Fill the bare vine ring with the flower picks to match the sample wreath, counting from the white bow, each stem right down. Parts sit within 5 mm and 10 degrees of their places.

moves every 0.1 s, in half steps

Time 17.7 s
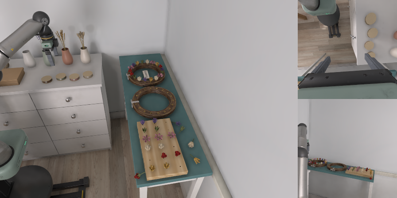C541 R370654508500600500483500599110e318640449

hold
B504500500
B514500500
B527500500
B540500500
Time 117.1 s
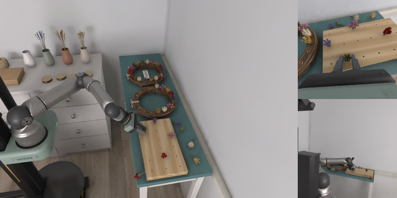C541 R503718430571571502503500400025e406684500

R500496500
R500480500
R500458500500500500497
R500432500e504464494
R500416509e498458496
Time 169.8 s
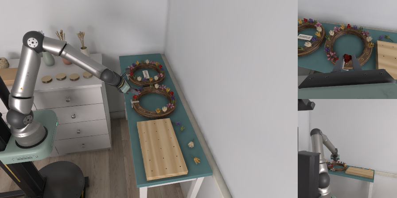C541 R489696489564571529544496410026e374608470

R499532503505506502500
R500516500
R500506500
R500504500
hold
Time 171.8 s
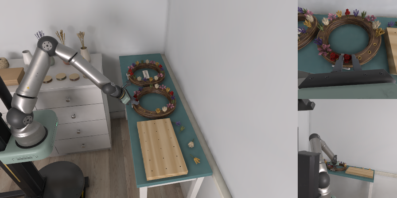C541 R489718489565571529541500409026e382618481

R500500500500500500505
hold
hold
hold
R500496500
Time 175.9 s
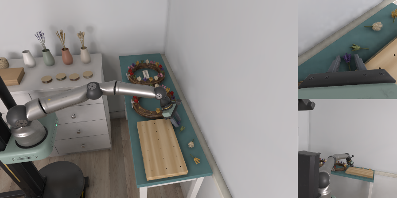C541 R553727452553582478461500408044e432676465

hold
R500502500
R500502500500500500497
hold
hold
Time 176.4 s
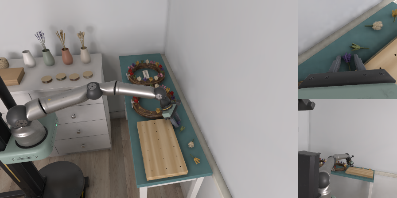C541 R553727452553582478461500408041e432676466

R500498500500500500497
hold
R500500500500500500497
hold
R500500500500500500497
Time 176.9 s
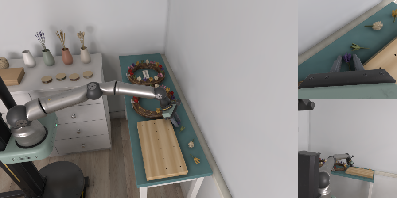C541 R553727452553582478461500408032e432676466

hold
R500500500500500500497
hold
R500500500500500500497
hold
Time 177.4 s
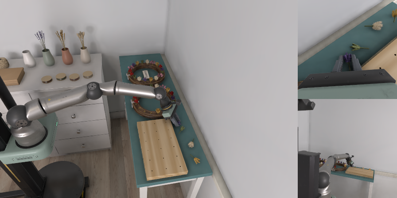C541 R553727452553582478461500408026e432676466

R500500500500500500497
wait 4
R500480500
R500458500
R497434499500498500500
R495420498500494500500
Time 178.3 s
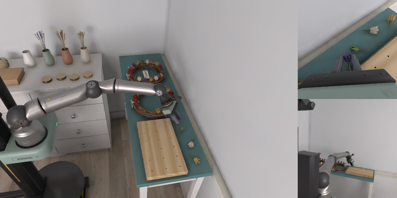C541 R553719452553582478462500408026e431672465

R482436495500482500500
R471464492500470500500
R465484493500464500500
R464492491500462500500
R464498491500462500500
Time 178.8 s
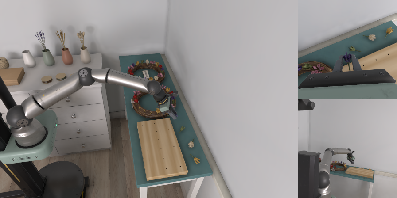C541 R545709450557582494488500401026e423654470

R462500492500464500500
R464500491500464500500
R464500491498462501500
R464500491499462503500
R465500493501464502500
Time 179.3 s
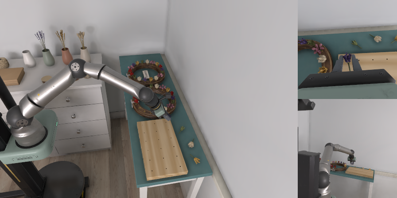C541 R535709448556582514524500403026e418639464

R466500490500464500500
R464500491500462500500
R464498491500462500500
R463500489500464500500
R464500491501464502500
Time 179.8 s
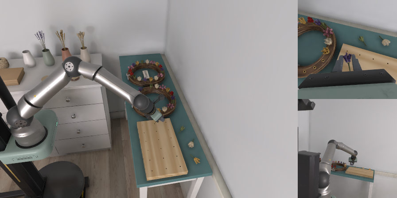C541 R525708445548582532556499417026e417630455

R464500491501462502500
R463500489500462500500
R464500491500464500500
R464500491501464502500
R464502491499464503500
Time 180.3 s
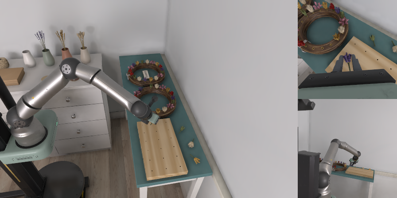C541 R515708443533582547582500443026e417628447

R463504489500464500500
R464508491500462500500
R465514488501464502500
R467524492501466502500
R479538495500478500500
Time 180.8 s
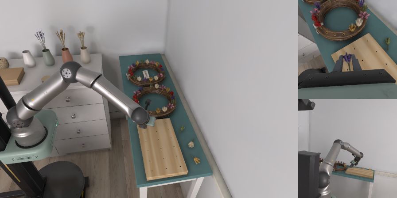C541 R506711440517582555596500471026e420629441

R492546497500492500500
R498536501
R500518500
R500508500
hold
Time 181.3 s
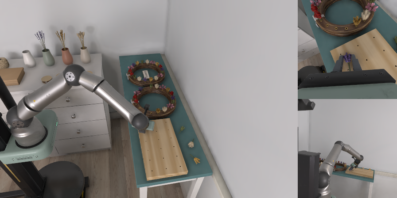C541 R504720440513582556597500478026e422632440

hold
R500500500500500500505
hold
hold
hold
R500496500
